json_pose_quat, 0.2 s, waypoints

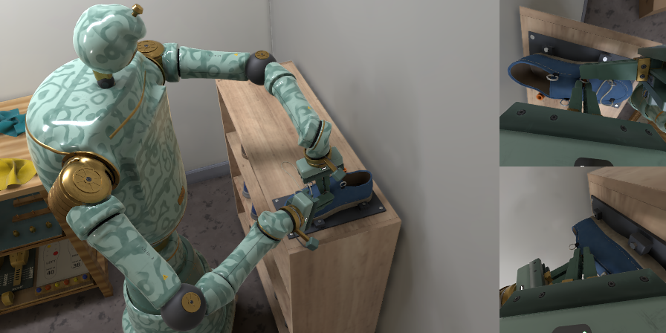R 554 9 94, 67 71 -22, -21 -10 -97, 5. L 543 40 100, 13 7 -99, -90 -40 -15, 7. Base. Camera 534 -793 1016, -16 69 -70, 99 13 -9
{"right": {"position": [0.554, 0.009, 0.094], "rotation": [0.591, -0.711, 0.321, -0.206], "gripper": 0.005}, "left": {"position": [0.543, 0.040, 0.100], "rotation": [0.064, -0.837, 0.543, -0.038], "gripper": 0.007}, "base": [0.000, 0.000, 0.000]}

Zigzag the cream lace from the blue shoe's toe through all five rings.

{"right": {"position": [0.555, 0.009, 0.093], "rotation": [0.590, -0.710, 0.323, -0.209], "gripper": 0.000}, "left": {"position": [0.544, 0.040, 0.100], "rotation": [0.060, -0.835, 0.546, -0.036], "gripper": 0.016}, "base": [0.000, 0.000, -0.001]}
